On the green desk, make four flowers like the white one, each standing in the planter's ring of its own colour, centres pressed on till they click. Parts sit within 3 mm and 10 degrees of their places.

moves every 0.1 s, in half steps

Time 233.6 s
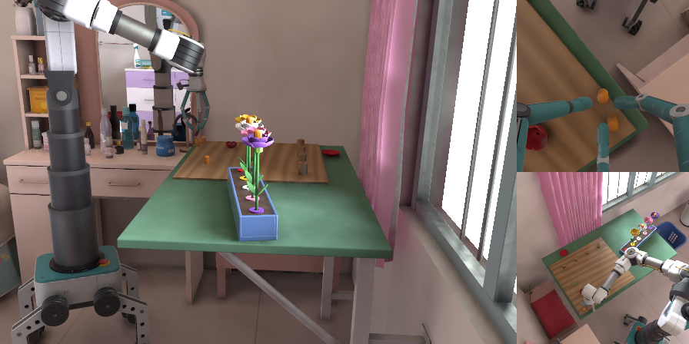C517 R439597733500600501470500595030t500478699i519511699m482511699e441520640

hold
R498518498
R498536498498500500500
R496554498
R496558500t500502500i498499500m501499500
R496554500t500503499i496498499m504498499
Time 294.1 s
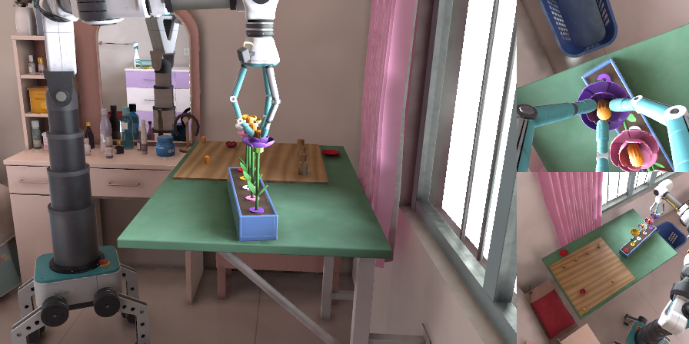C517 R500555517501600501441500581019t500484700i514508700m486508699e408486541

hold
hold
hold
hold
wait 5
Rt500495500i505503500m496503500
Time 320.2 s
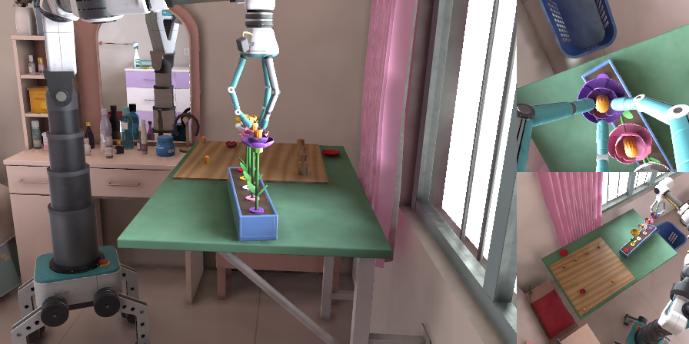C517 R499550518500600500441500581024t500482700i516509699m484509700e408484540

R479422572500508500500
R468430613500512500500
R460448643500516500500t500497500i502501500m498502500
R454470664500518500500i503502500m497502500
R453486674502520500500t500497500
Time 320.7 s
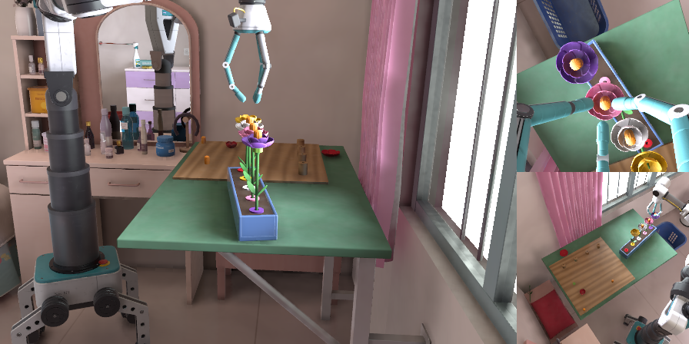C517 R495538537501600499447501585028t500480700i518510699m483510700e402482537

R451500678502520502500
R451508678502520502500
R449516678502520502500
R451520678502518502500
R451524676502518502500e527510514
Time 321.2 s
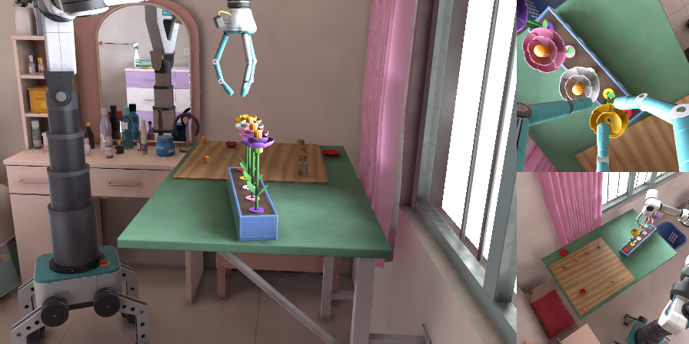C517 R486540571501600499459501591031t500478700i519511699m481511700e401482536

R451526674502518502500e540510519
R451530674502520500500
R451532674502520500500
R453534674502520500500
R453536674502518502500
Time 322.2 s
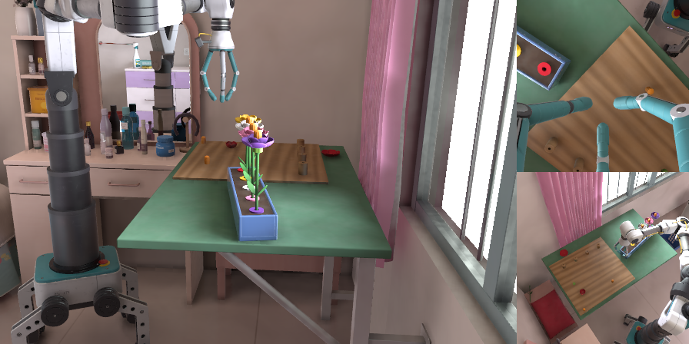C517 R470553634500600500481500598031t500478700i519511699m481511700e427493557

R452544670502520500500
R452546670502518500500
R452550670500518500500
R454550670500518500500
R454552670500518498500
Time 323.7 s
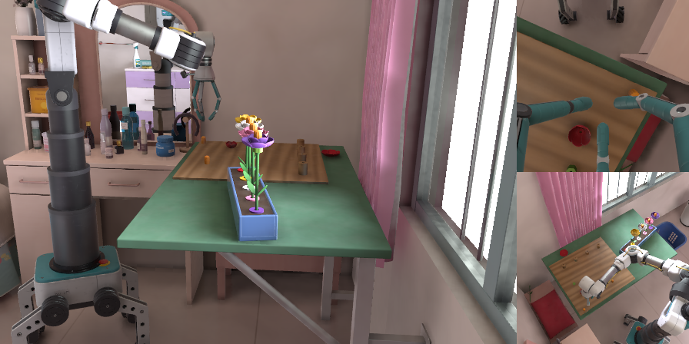C517 R446588732499600499518501598031t500478700i519511699m481511700e442519641

R476556588
R484546561
R493528535
hold
hold
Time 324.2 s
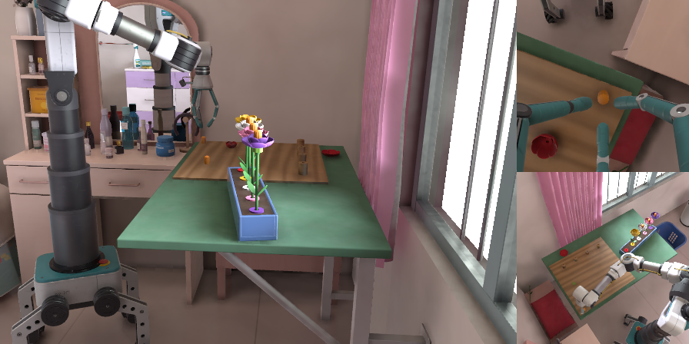C517 R444597744500600500521500598031t500478700i519511699m481511700e437521653

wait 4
R498500500
hold
hold
R498518498500502500500
R498536498
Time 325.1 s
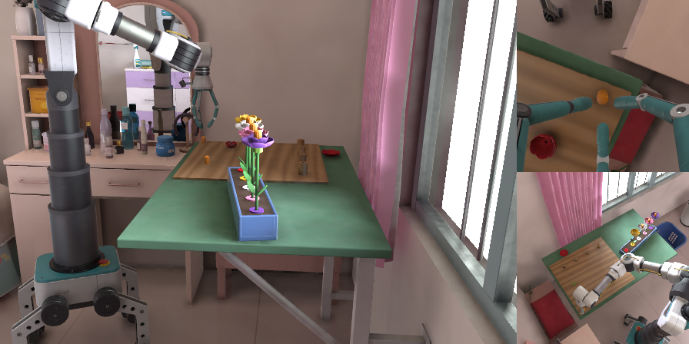C517 R444597744500600500521500598031t500478700i519511699m481511700e437522652

R496554498
R498558500t500502500i498499500m502499500
R498554500t500504499i496497499m505497499
R498544500t500501500i499499500m501499500
R496530500
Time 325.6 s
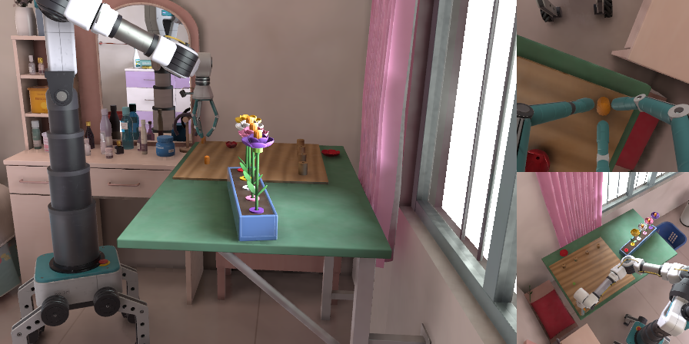C517 R444607744500600500522500598025t500481699i517509699m484509699e435526653

hold
hold
R498500500t500503500i498499500m503499500
Rt500505500i496498500m505498500
Rt500505500m505497500
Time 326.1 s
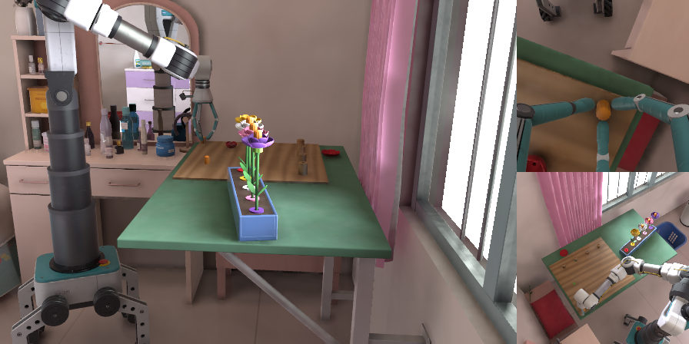C517 R444610744500600500522500598022t500483700i516509699m485509700e434527653

Rt500505500i496498500m504497500
Rt500505500i496498500m504498500
hold
Rt500503499i497498499m504498498
Rt500506497i492495497m509494496
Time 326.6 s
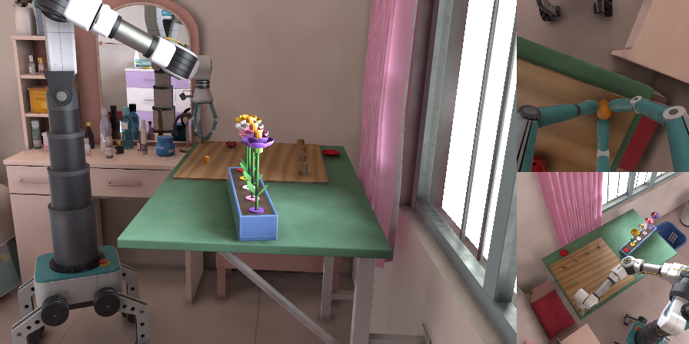C517 R444610744500600500522500598015t500487700i513508700m488507700e434527653

Rt500510496i487492495m514491494
Rt500511496i486492494m514491494
hold
hold
R498478502m514492495
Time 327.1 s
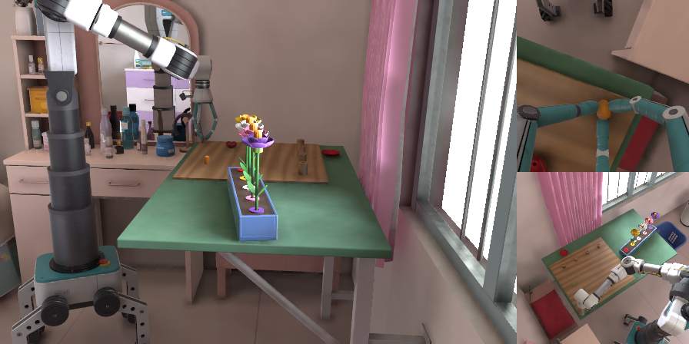C517 R444610744500600500522500598012t500488699i512507699m489506699e434527653

R498454498
R501416488
R506386469500502500500e536454465
R516370439500504500500e547446436
R524368412500506502500
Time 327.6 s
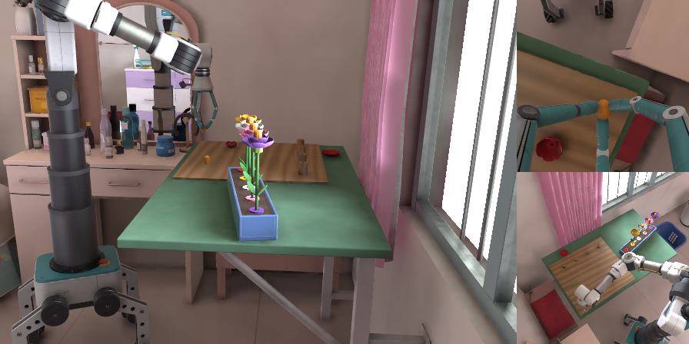C517 R445595741500600501523499597012t500488699i512507699m489506699e439521648

R534378385498508502500
R538388367498508502500
R541402355498510502500
R543412348500510502500
R545424344500510502500
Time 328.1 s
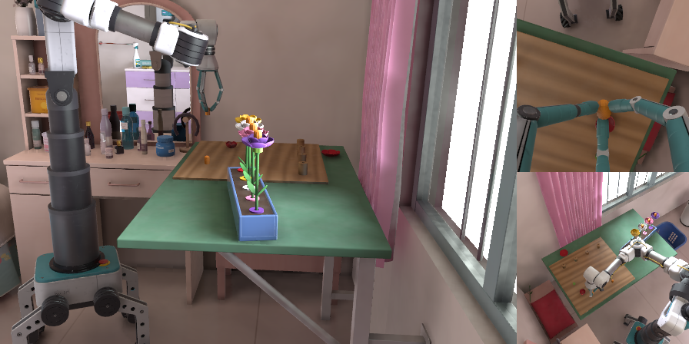C517 R452574716500600501528499596012t500488699i512507699m489506699e446514624

R546432340500510502500
R548438338498510502500e493458350
R548442336498510502500
R548446336498512502500
R548450336498512502500
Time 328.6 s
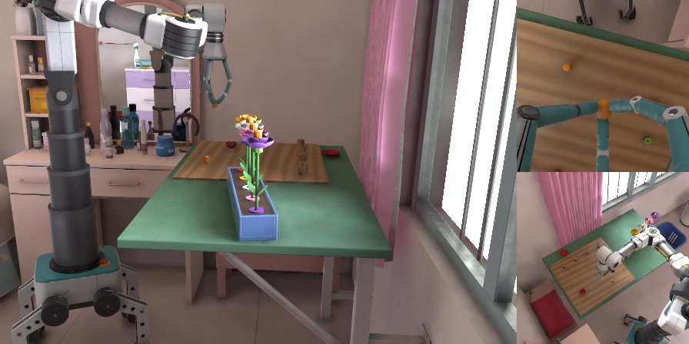C517 R462562685499600502535498594012t500488699i512507699m489506699e445506595

R548454334500512502500t500509497m514493495
R548458334500510502500
R548462332500510502500
R548464332498510502500
R550466332498512502500
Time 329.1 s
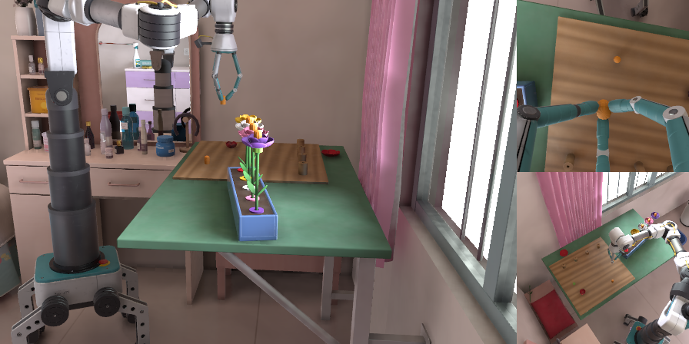C517 R471555652498600503541498591012t500488699i512507699m490506699e434499569

R550468332498512502500
R550472330500512502500e431456409
R550474330500512500500
R550478330500512500500
R550480330498512500500
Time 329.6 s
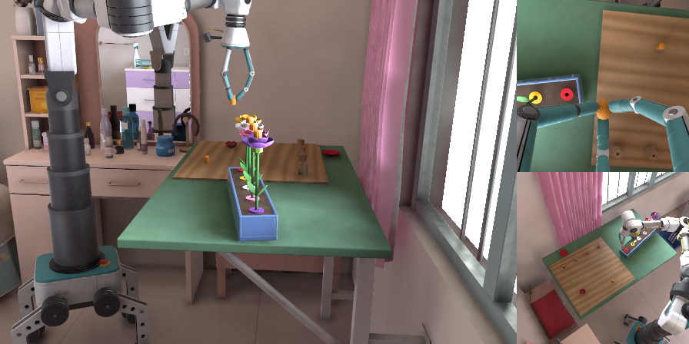C517 R481550620497600503548499587012t500488699i512507699m490506699e421491551

R550484330498512500500
R548488334498510502500
R543494348500510500500
R538500367500508500500
R529508400500506500500
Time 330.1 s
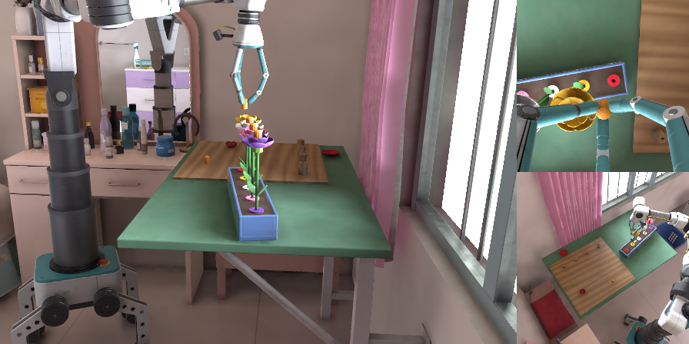C517 R491549589496600504554499584012t500488699i512507699m490506699e412488544

R519512430498504500500
R509510461
hold
hold
hold
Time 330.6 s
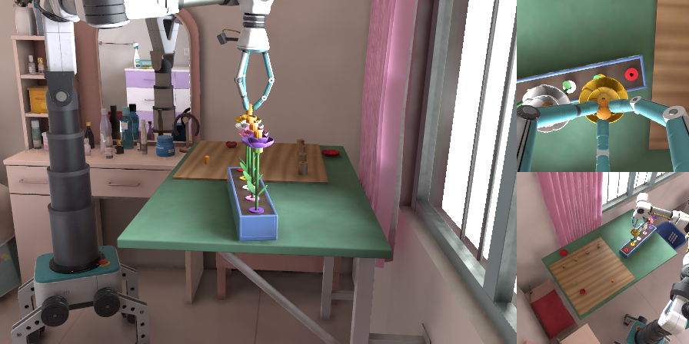C517 R493551579495600504556500583012t500488699i512507699m490506699e411488543

hold
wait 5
R496498504i486492494m515493494
R494500506
R492504507
R492508505
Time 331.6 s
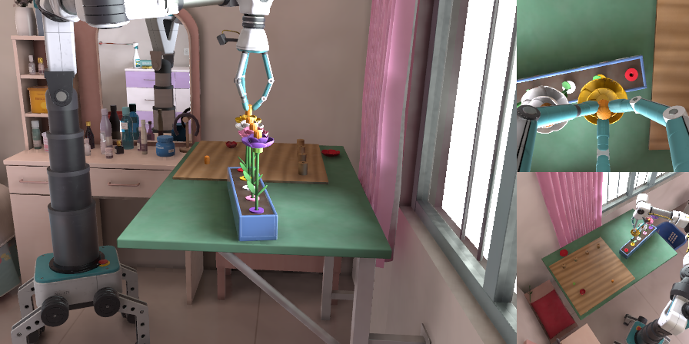C517 R493551580495600503556500583012t500488699i512507699m490506699e411488543

R494510502
R496510502
R496510502
R496510502
R496510502
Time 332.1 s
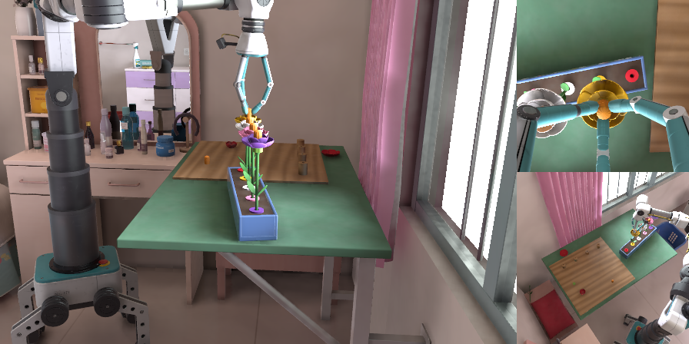C517 R493554580495600503556500583012t500488699i512507699m490506699e411488542

R496510502
R498512502
R498512502
hold
R496504502
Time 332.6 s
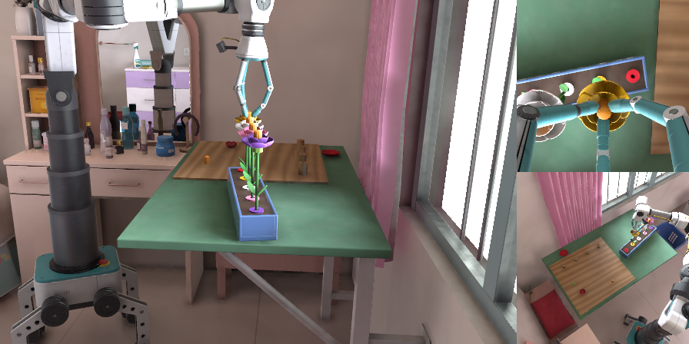C517 R493556580495600503556500583012t500488699i512507699m490506699e411488542

R496496502
hold
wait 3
R498496500
R498496500502506500500
R496496500502516500500
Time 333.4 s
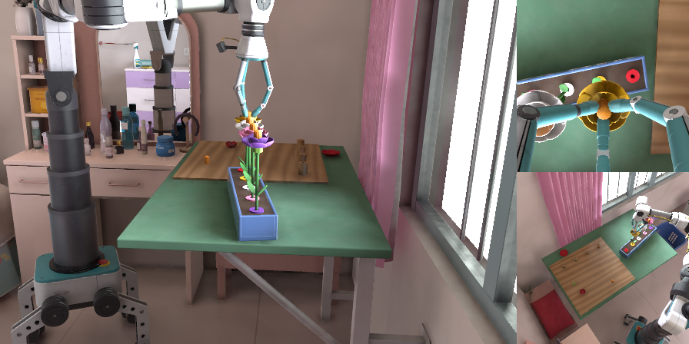C517 R493556580495600504557500582012t500488699i512507699m490506699e411488542

R494496500500532498500
R492496499500552498500
R492496499500570500500
R492496497500586500500
R492496497500588500500
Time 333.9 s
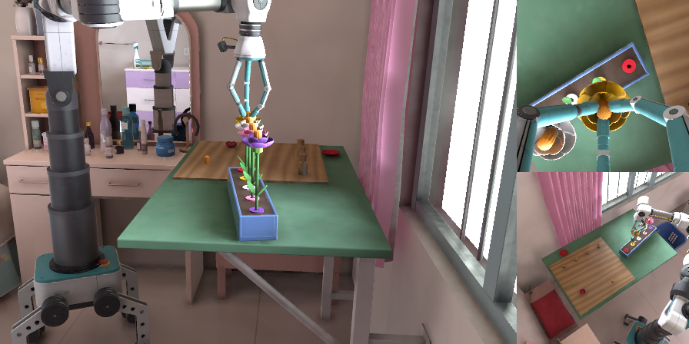C517 R492556580498600505584499554012t500488699i512507699m490506699e409488541

R492496499500582500500
R492496499502568500500t500505499i492496497m508496497
R494496498502552500500t500501500i499500500m501500500
R494496500502536500500t500499500i501500500m499500500
Rt500498500i501501500m499501500
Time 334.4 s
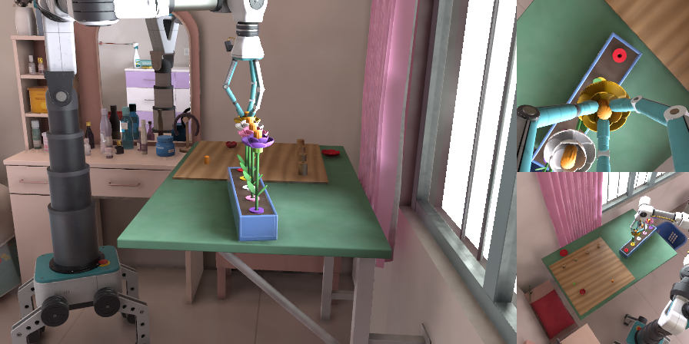C517 R492556579500600506598499517016t500487699i514508699m488507700e406487539

R496498502500510500500i501501500m499501500
hold
R496496500
R496494500t500499500m498501500
R496492502t500498500i500499500
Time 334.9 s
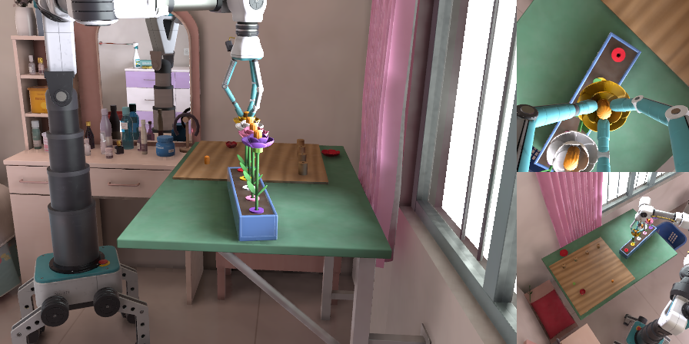C517 R492556579500600506599499515019t500485699i514509699m487508700e406486539

R498492502m498500500
hold
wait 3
R496496502
hold
hold
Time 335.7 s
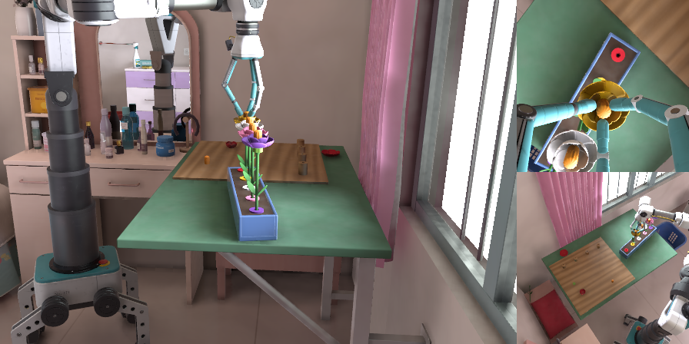C517 R492555579500600506599499515020t500484699i514508699m486508700e406486539

R496496502
hold
hold
R496498502
hold
hold
hold
R496496502
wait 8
R496498500
R494498500
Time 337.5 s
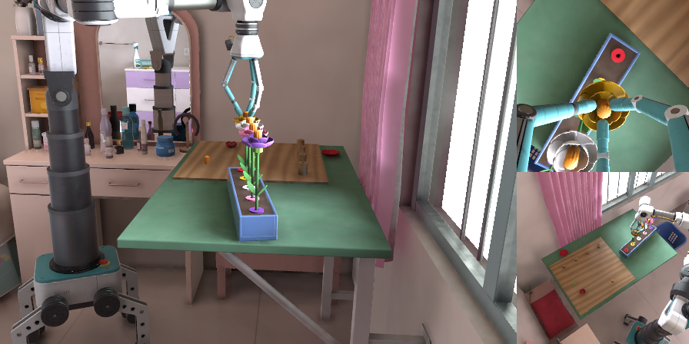C517 R491555580500600506599499515020t500484699i514508699m486508700e406486539

hold
R494496500
hold
R496496500
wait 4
R498498502
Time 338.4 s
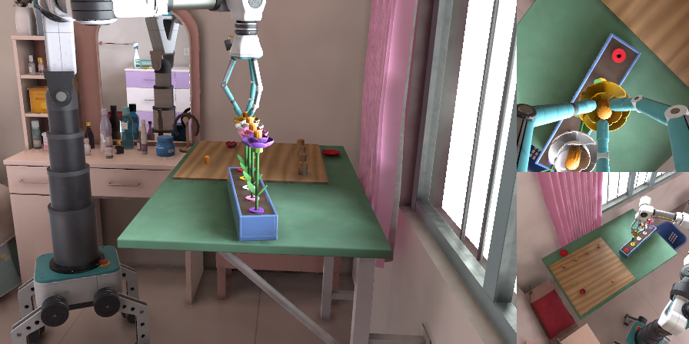C517 R491555579500600506599499515020t500484699i514508699m486508700e406486539

hold
R500498502
hold
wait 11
R494496500
R492496501
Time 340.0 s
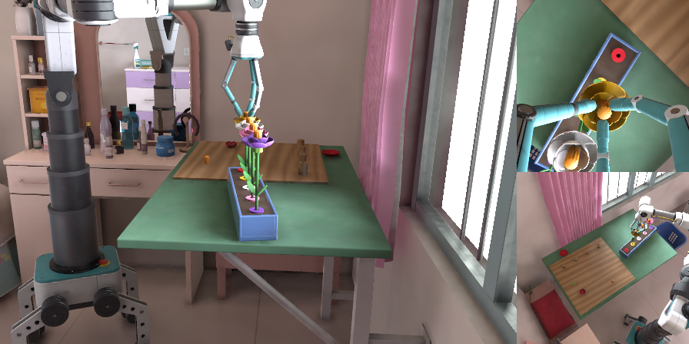C517 R491555579500600506599499515020t500484699i514508699m486508700e406486539

R490496501
R490496501
R490496499
R490498499
hold
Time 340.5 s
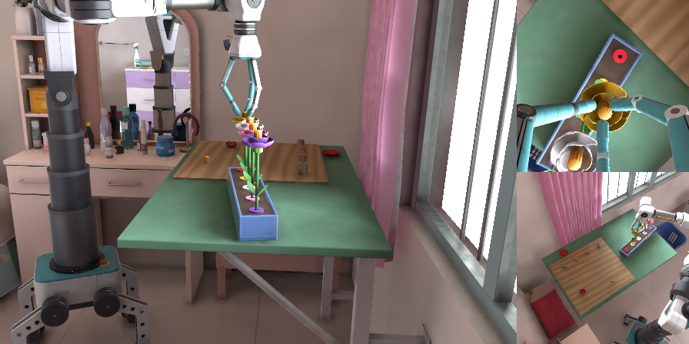C517 R490555579500600506599499515020t500484699i514508699m486508700e405486538

R492498501
hold
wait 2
R496496500
hold
hold
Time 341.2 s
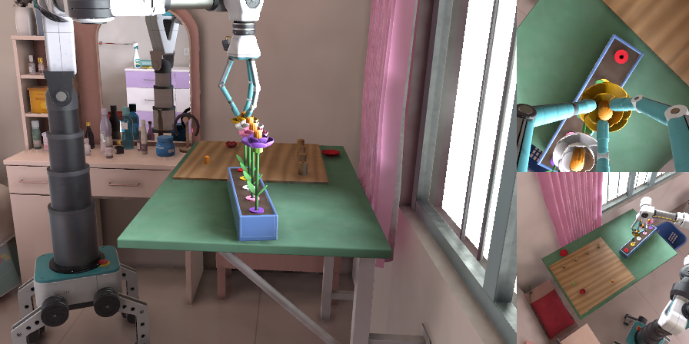C517 R489555579500600506599499515020t500484699i514508699m486508700e404485538

hold
R500496504
R504496504
R506498506
R506498506
R506498506
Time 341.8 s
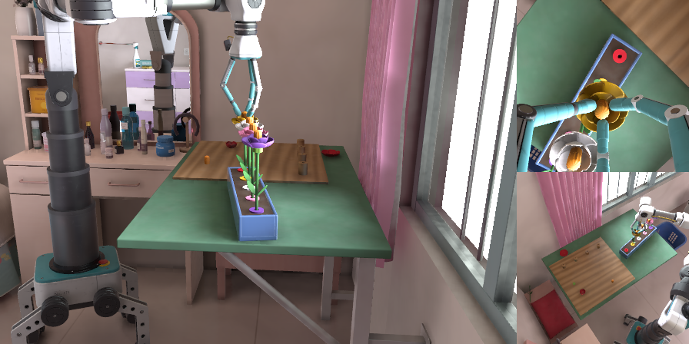C517 R491555579500600506599499515020t500484699i514508699m486508700e405486539

R504496504
R504496504
R502496504
hold
hold
hold
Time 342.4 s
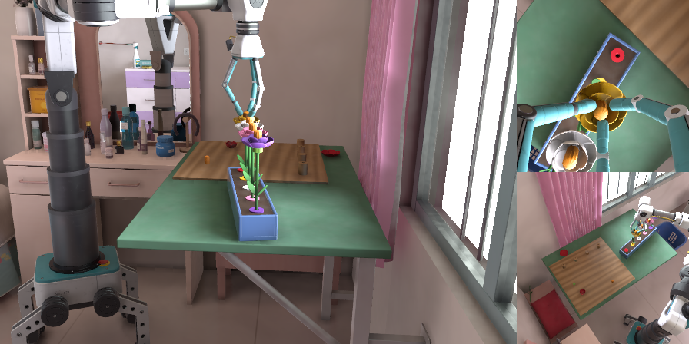C517 R492555580500600506599499515020t500484699i514508699m486508700e407487539

R498498502
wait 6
R498496502
R498496504
hold
R496496506
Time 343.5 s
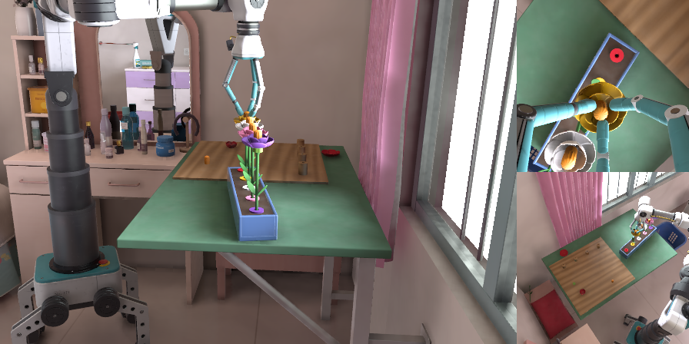C517 R492555580500600506599499515020t500484699i514508699m486508700e407487540

hold
R496496504
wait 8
R496498500
hold
hold
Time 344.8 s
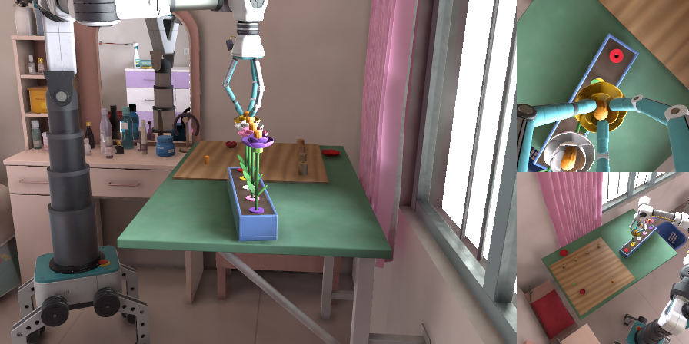C517 R492555580500600506599499515020t500484699i514508699m486508700e407487540

hold
hold
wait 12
Rt500498500i502502500m498501500
hold
Rt500498500
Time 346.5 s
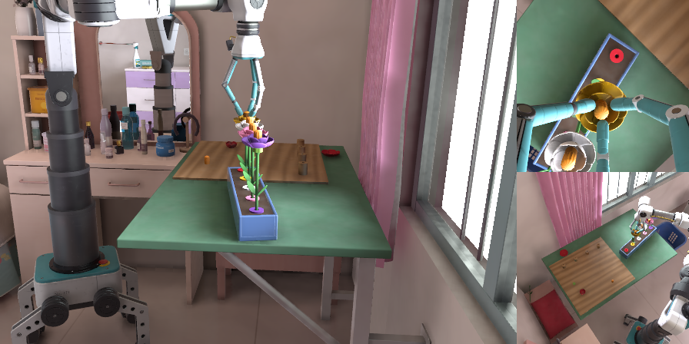C517 R492555580500600506599499515024t500482699i516509699m484509700e407487540

hold
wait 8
R498494500
R498490500
R498484500
R496482502
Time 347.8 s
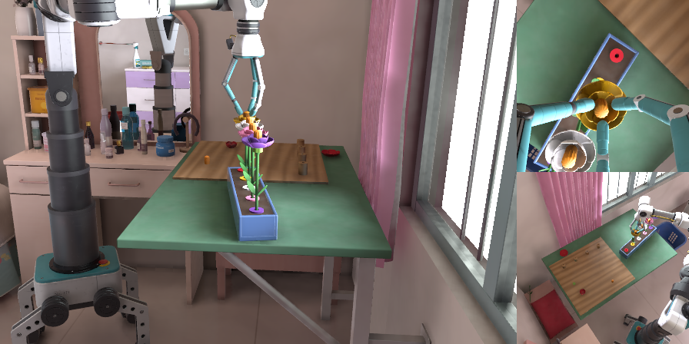C517 R492554580500600506599499515025t500481699i516510699m484509700e407487540

R496480502
R496482502
hold
hold
hold
hold
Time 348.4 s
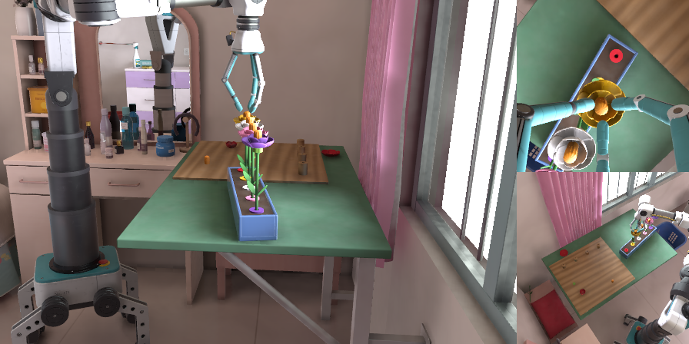C517 R492552580500600506599499515025t500481699i516510699m484509700e407486540

R498474502
R500450502
R512410501
R524384500
R534370499e555492538
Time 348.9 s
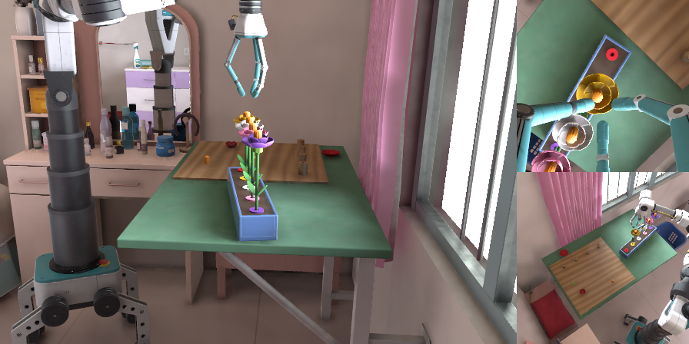C517 R495539580500600507599499515025t500481699i516510699m484509700e409486541

R536374499t500503500i498499500m503498500e559490544
R528394500t500502500m504498499e547488537
R516418501t500506498i492495497m509495497
R506448502t500502500i497498500m502499500
Rt500503499i497498499m503498499
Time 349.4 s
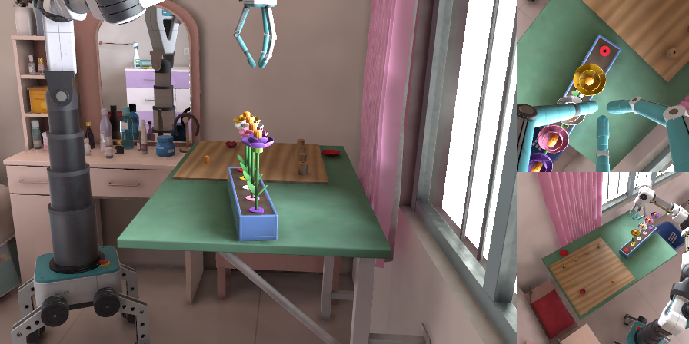C517 R499522580500600507599499515013t500486699i511506698m490506699e418484548

Rt500499501i502501501m497502501
Rt500502500i498499500m503499500
Rt500505499i493496498m507496498
Rt500501500i499499500m501499500
Rt500498501i503502501m496502501
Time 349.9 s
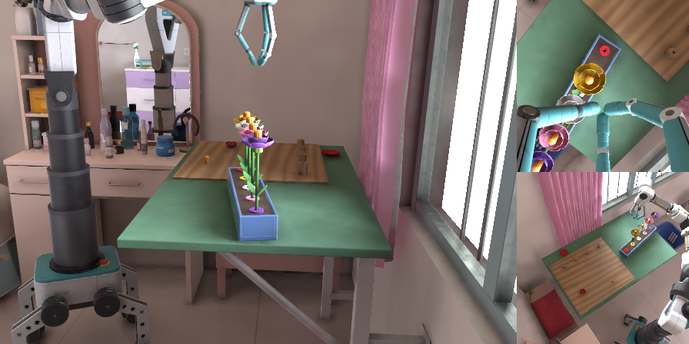C517 R500522580500600506599499515006t500489698i508505698m493504698e418484548

R496500502504502502500i505503502
R498506502514508505500
R500512502531518508500
R504514502549532510500
R510510501569546513500e479512482
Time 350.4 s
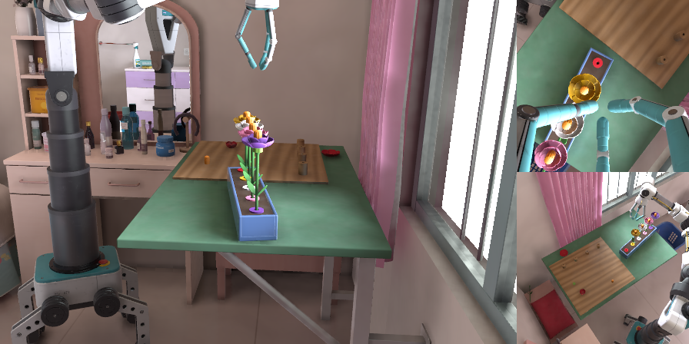C517 R500524581497597523600502505014t500486700i512507699m488507699e417484547

R520494497585558516500e474516480
R533472488601568517500e472522480
R548442468609576514500e468514476
R560410441615582512500e468510476
R568384411615584510500e466504478
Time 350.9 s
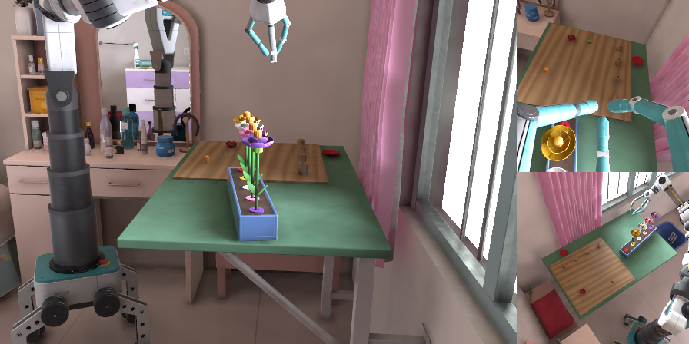C517 R509514580513562577591523466014t500486700i512507699m488507699e411487542

R568368383611582506500e468502480
R560368365602576502500e473500482
R546376360590566499500
R531396371572552499500
R515420401552538498500
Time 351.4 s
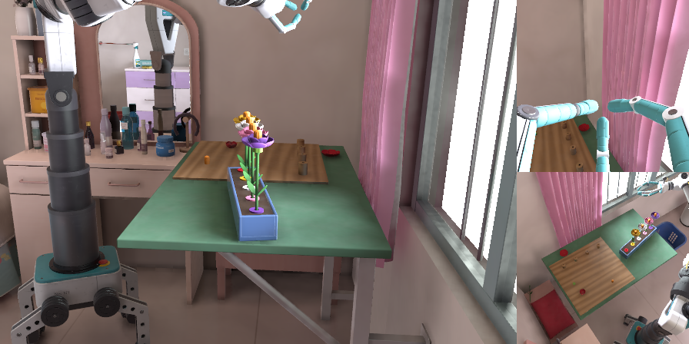C517 R523488556551510586571551452014t500486700i512507699m488507699e404485538

R506450439532522498500
hold
hold
hold
hold
hold
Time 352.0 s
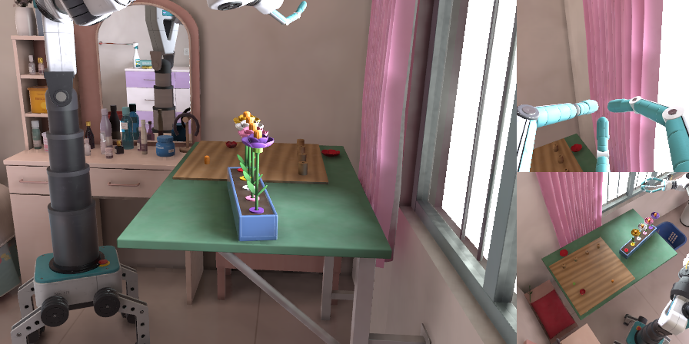C517 R524483549557501582568555452014t500486700i512507699m488507699e403485537

hold
Re511518509
Re511524509
Re513534511
Re517544515
Re519550519
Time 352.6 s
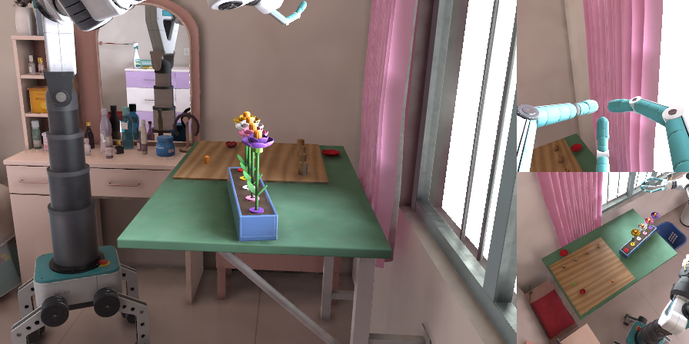C517 R525483549556501583568555452014t500486700i512507699m488507699e404488538

Re522556522
Re526556526
Re528554530
Re535552536
Re539544539
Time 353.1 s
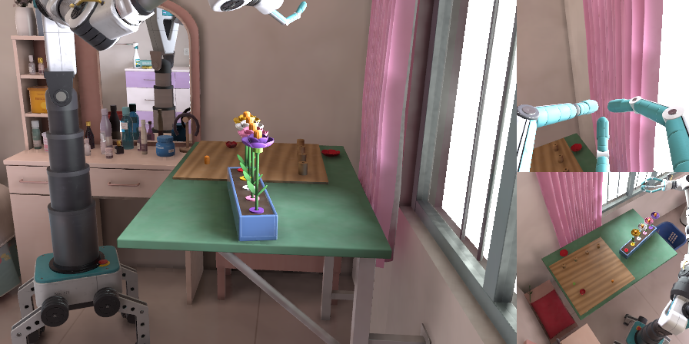C517 R525483549557501582568555452014t500486700i512507699m488507699e407499541

Re543538543
Re548530547
hold
hold
hold
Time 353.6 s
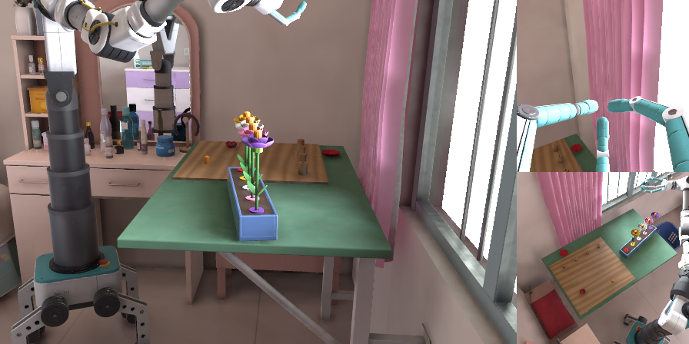C517 R524483549557501582568555452014t500486700i512507699m488507699e414506548

hold
hold
hold
R503490508502504502500
R511482511506510502500
R523468518514516503500
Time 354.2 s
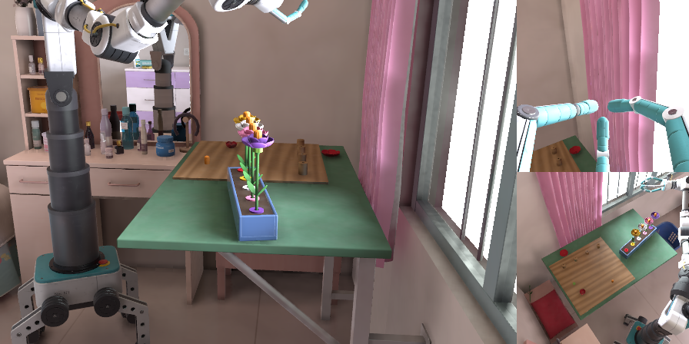C517 R526482550559500581567557452014t500486700i512507699m488507699e414507549

R536456525524524504500e506548524
R544442529536532503500
R548432531548538498500
R540430527558540492500
R528432520563540485500
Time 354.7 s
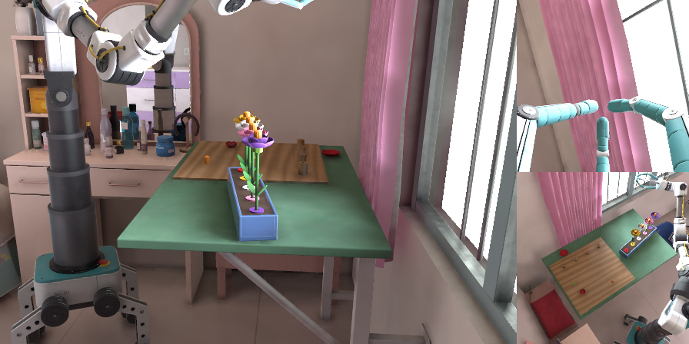C517 R535471554573484567557568454014t500486700i512507699m488507699e414521556

R513442513565538479500
R501452508566538475500
R490462505566536471500
R482472501564536467500
R478480498564534465500
